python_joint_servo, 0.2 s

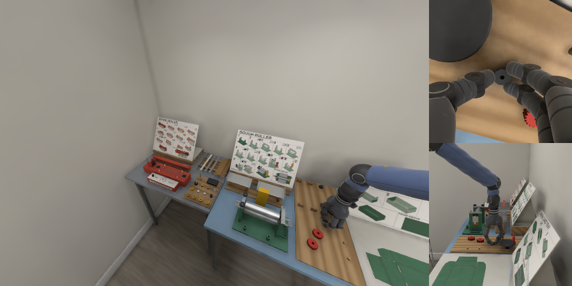R joints 96 43 -127 95 -57 2 -59, 769 -351 31, 0 1 -100, -94 -34 0, 13, tips 0 -19 176, 15 17 178, -15 15 178. Torso joints 792. Base. Camera 138 29 827, 75 35 -56, 42 -91 -1
arm.servo_j([1.681, 0.753, -2.213, 1.658, -0.993, 0.031, -1.031])
arm.gripper.move(0.013)
arm.move_thumb(0.000, -0.019, 0.176)
arm.move_index(0.015, 0.017, 0.178)
arm.move_middle(-0.015, 0.015, 0.178)
torso.move(0.792)
base.move(0.000, 0.000, 0.000)

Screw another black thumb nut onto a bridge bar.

arm.servo_j([1.693, 0.759, -2.209, 1.670, -1.005, 0.034, -1.026])
arm.gripper.move(0.000)
arm.move_thumb(0.000, -0.011, 0.173)
arm.move_index(0.015, 0.011, 0.175)
arm.move_middle(-0.015, 0.010, 0.176)
